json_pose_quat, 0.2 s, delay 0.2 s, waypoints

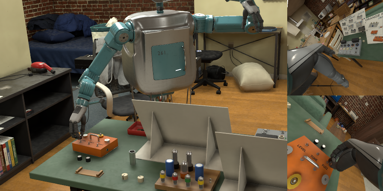R 319 -582 84, -1 -1 -100, 58 -81 0, 14, tips 15 31 124, 24 60 125, 6 61 125. L 415 315 492, 0 0 -100, -100 0 0, 96, tips 15 12 123, 21 -106 124, 4 -106 125. Base. Camera 1996 -953 807, -88 37 -31, 41 91 -6
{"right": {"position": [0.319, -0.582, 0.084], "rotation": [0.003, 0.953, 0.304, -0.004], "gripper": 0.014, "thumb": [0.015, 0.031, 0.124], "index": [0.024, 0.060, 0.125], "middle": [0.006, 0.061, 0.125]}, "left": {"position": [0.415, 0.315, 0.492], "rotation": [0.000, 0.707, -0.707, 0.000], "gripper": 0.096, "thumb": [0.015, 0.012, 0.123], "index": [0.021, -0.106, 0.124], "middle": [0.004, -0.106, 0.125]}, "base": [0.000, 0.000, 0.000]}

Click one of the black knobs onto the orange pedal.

{"right": {"position": [0.320, -0.580, 0.070], "rotation": [0.003, 0.952, 0.306, -0.004], "gripper": 0.001, "thumb": [0.016, 0.042, 0.121], "index": [0.022, 0.054, 0.124], "middle": [0.006, 0.055, 0.123]}, "left": {"position": [0.414, 0.315, 0.491]}}
